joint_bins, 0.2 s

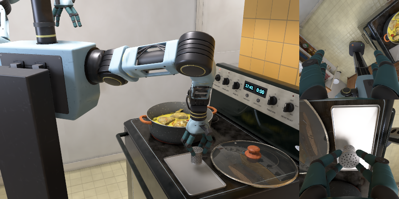R joints 49 116 -87 125 -96 52 64, 241 -476 1008, 0 0 -100, -62 79 0, 31, tips 19 -24 130, 19 23 130, -19 23 130, -19 -23 130. L joints 151 31 -125 72 -44 109 -57, 452 218 1460, 0 0 -100, 0 -100 0, 112, tips 19 66 131, 19 -66 131, -19 -66 131, -19 66 131. Torso joints 867. Base. Camera -644 -611 1535, 88 32 -34, 34 -94 -2

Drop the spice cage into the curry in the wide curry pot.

130 131 134 132 132 135 129 36 128 128 128 128 128 128 128 128 128 128 128 128 128 128 128 128 128 128 128 255 128 128 128 128 128 128 128 128 128 128 128 128 128 128 128 128
